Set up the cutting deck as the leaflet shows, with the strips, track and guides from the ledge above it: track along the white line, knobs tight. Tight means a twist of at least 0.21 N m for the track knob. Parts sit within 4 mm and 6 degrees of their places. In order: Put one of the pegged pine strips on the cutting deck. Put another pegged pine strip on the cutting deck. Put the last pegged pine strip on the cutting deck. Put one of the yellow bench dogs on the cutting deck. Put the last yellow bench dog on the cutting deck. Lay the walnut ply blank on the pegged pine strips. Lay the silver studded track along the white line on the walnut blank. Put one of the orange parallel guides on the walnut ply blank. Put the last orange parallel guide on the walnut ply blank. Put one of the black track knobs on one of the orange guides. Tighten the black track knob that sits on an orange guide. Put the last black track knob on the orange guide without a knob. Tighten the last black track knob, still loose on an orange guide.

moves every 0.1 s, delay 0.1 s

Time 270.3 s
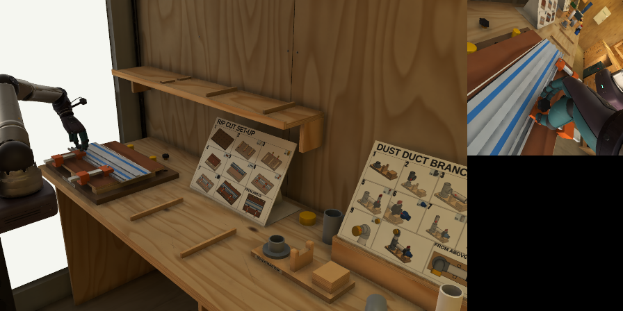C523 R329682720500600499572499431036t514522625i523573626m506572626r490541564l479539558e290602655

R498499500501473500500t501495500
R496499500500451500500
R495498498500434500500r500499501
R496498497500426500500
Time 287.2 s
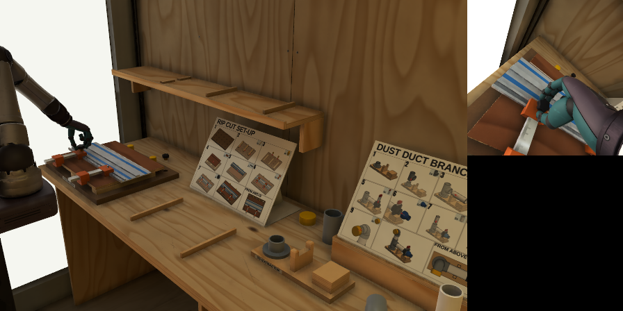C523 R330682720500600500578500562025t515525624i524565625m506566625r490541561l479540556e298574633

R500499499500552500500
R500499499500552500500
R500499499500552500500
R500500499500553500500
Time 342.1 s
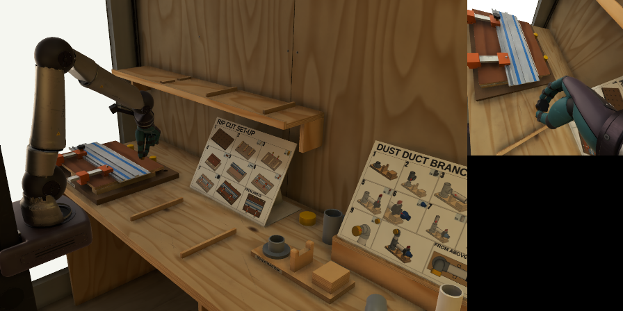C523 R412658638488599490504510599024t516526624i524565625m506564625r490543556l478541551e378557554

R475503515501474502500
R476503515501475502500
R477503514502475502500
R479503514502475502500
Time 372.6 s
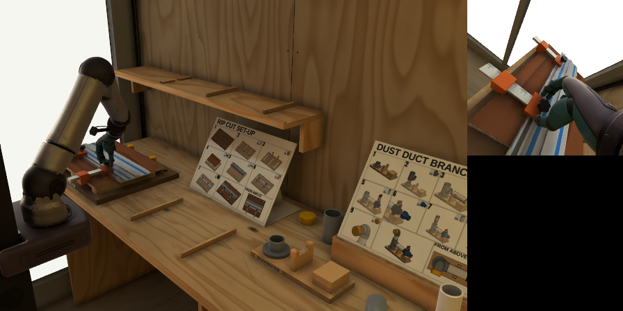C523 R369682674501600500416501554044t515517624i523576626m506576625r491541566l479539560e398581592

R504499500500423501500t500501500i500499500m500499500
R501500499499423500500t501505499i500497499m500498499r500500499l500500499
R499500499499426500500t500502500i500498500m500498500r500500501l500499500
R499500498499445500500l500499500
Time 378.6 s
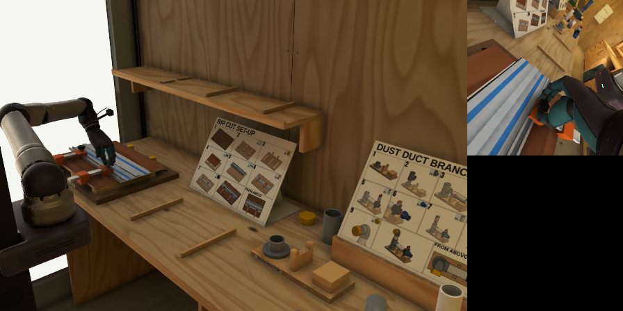C523 R369682675500600500572500430025t514525625i525565626m506566625r490540562l478539556e316616610

Rt500496500i500505500m500505500
hold
Rt501500500i500505500r500500502l500500502
Ri499503499
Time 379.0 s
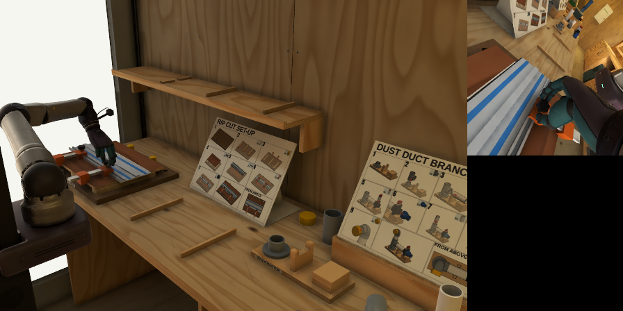C523 R369682675500600500572500430033t514521625i525569626m506570625r490540562l478539556e316617610

R500499499500499500500t501500500i499503499m500502500
R499499499500481500500t500495500i499505500m500506500r500500502l501500502e485498489
R497499500500459500500t500495500i500504500
R496499500501439500500i500503500r500500502
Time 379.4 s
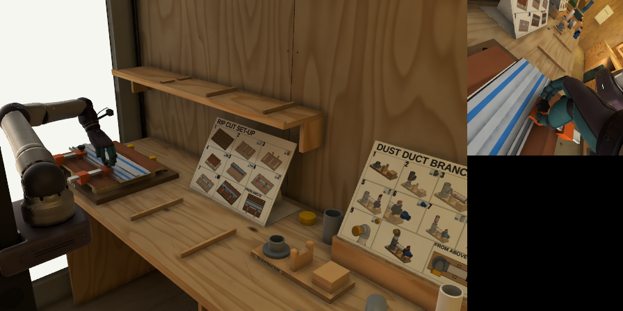C523 R369682675500600500577500436040t515520625i524575626m506574626r490540564l479539559e313616608

R496498498501429500500
R498498497501424499500
R499498496501423499500
R499499496501422499500
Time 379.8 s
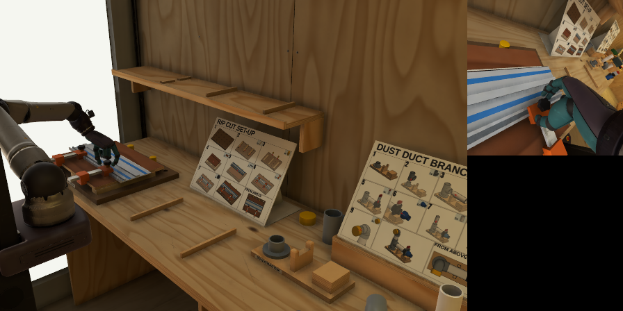C523 R368682675498600500600502495044t515517625i524576626m506577626r490540566l479539559e305606596

R500500496501423499500
R499499496501432499500
R499498497502443499500
R499496498503453499500e583454496
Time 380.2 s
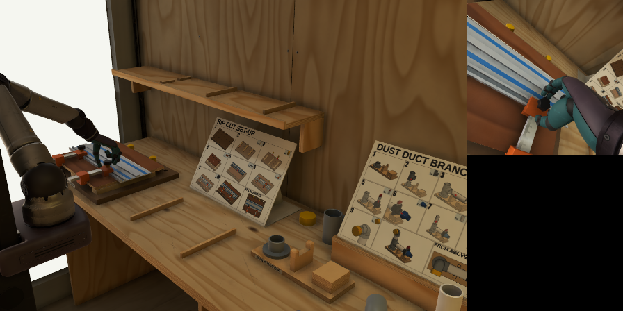C523 R369683674499600498566502575044t515517625i524576626m506577626r490540566l479539559e325578587

R499496499502458500500e585464498
R500496499502461500500e587473498
R501495499502463500500e589481498
R501495500502464500500e587489497
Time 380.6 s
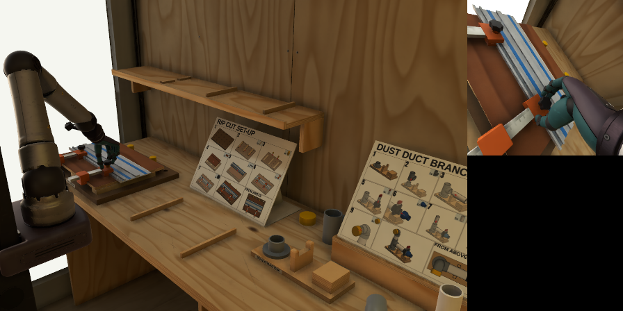C523 R368683674500600498531502595044t515517625i524576626m506577626r490540566l479539559e344570586

R501494500502465501500e582496497
R501495500501462501500e579503498
R501495501501455501500e579511500
R502495501501448501500e577519503
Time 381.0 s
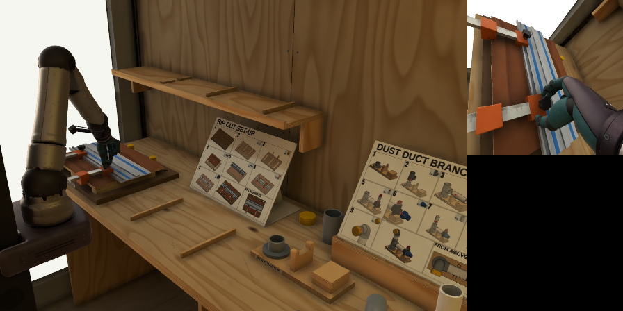C523 R369683673501600498493502600044t515517625i524576626m506577626r490540566l479539559e369567585

R502495501502439502500e572527509
R503495501502432502500
R503496501502427502500
R503497501501425502500
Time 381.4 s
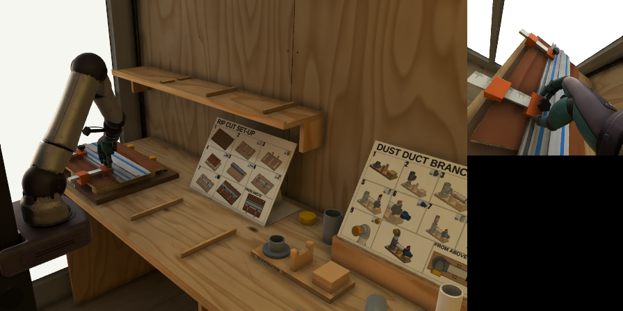C523 R369682674501600499437502578044t515517625i524576626m506577626r490540566l479539559e391574587

R503498501500424501500
R503499501500423501500t500502500i500498500m500498500
R502499500500423500500
R500500499500425500500
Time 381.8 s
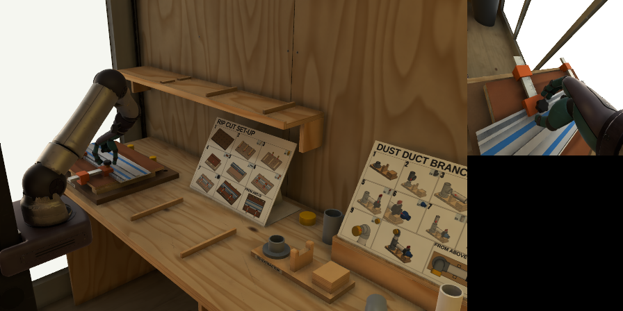C523 R369682675501600500400501507043t515518625i524576626m506576626r490540566l479539559e401589598

R499499498499442500500
hold
R501499498499484500500
R501499498
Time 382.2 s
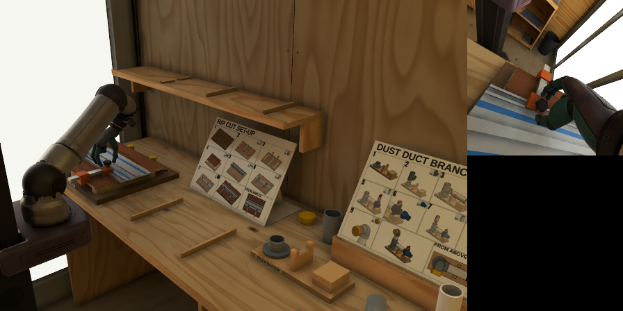C523 R369682675500600501418500443040t515519625i524574626m506575625r490540566l479539559e396602610

hold
hold
Rt500504500i500496500m500496500
Rt500505500i500495500m500495500
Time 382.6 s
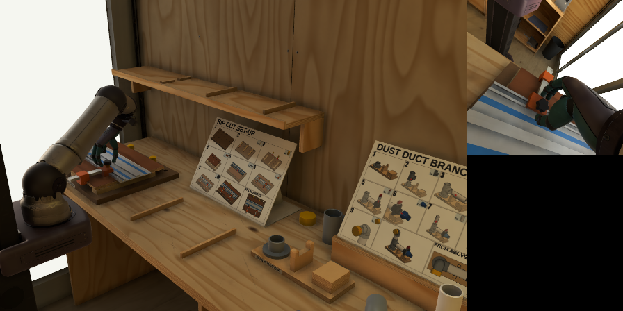C523 R369682675500600500421500439040t515519625i524574626m506575625r490540566l479539559e396603611

Rt500505500i500495500m500495500
Rt500505500i500495500m500495500
Rt500505500i500495500m500495500
Rt500505500i500494500m500495500
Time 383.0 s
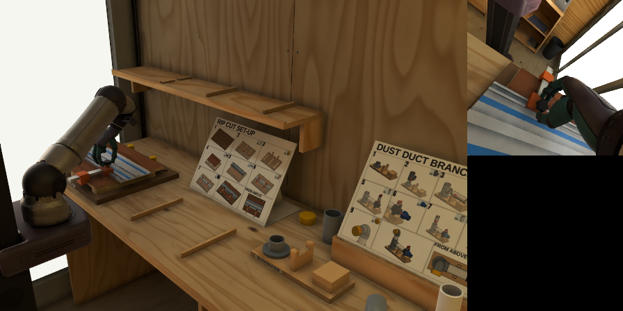C523 R369682675500600500421500439028t515525625i524568626m506568626r490540566l479539559e396603611

R500499498500501500500t500500499i500499500m500494500
R500499498500513500500t500504499i500498499m500499499
R501499498500528500500t501506499i500497499m500499499r500500498l500500499e510483485
R501499499500542500500t501507499r500500497l500500498
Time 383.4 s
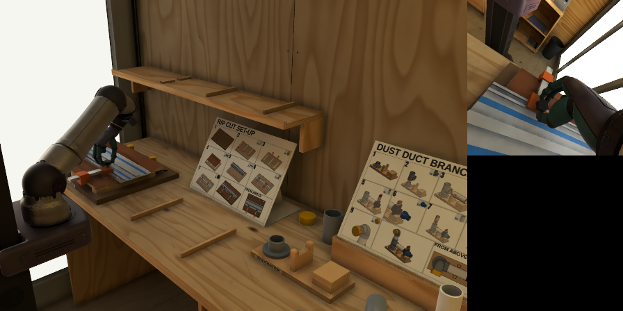C523 R369682675500600500419500441026t515525625i524566626m506565626r490540566l479539559e396602611

R501499498500549500500t502506499l500500497
R500499498500552500500r500501498
R501499498500553500500
R501499498500553500500
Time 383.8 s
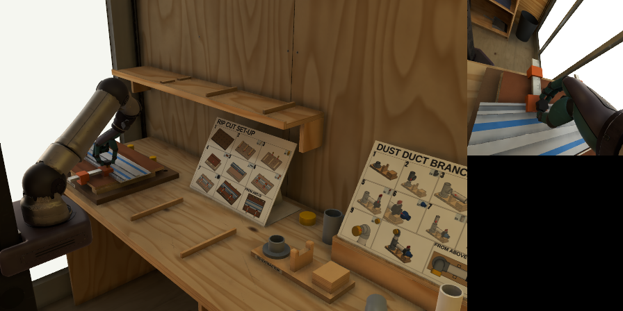C523 R369682675500600500401500484025t514526625i524566626m506566626r491540563l479539557e400594603

R501499497500553500500
R500499497500553500500
R500499497501553500500
R500499497501553500500
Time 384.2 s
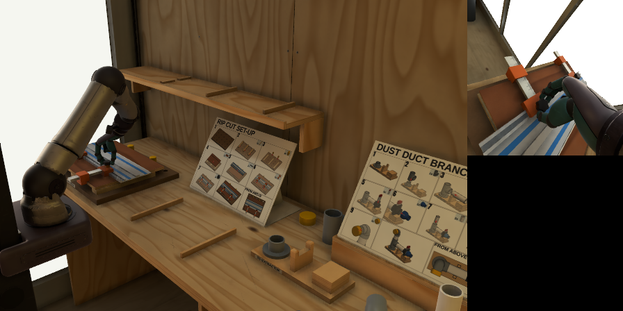C523 R369682675501600499408501540025t514526625i524566626m506566626r491541562l479539556e400583593

R500499497501553500500
R500499497500553500500
R500500497500553500500
R499500497500550500500
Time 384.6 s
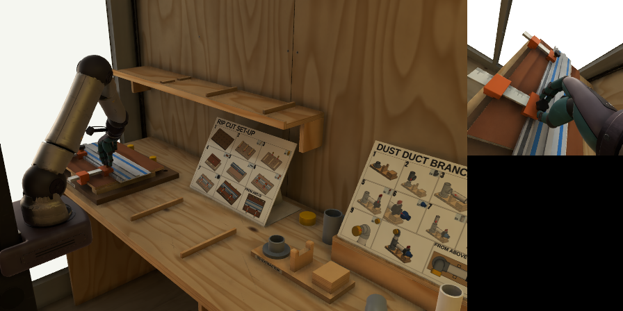C523 R369682675500600499451501587025t514526624i524566626m506567626r491541562l479539556e387571586

R499500497501545499500
R499500498501541499500
R499500498501538499500t503504499i499497499m500497499r499500499e419497501
R499500498500536499500
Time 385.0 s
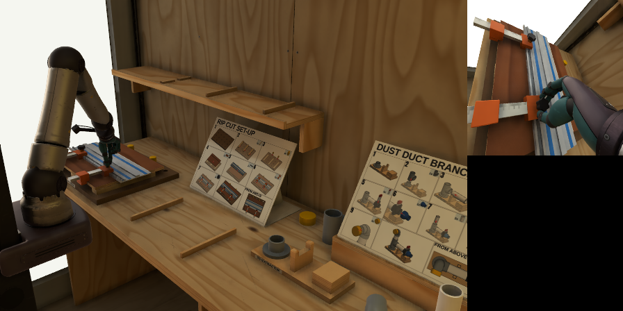C523 R369682674500600499493501600025t514527624i525567626m506567626r491541562l479539556e370568585

R499500498500536499500e415512501
R498500498500538499500
R499500498500542499500e405532500
R499500499500546499500
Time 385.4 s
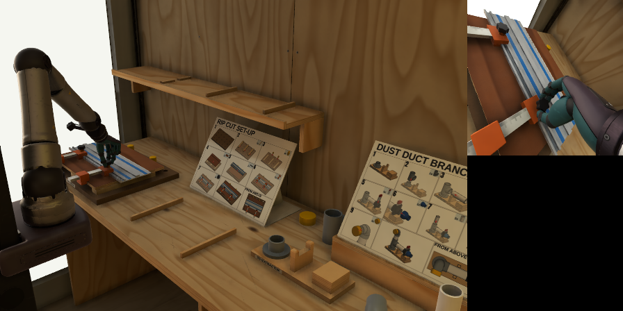C523 R370682674499600499532501595025t515527624i524567625m506566625r490541562l479539556e345570586

R499499499500549498500
R498498500501551498500
R498498500501552498500
R498498500501553498500
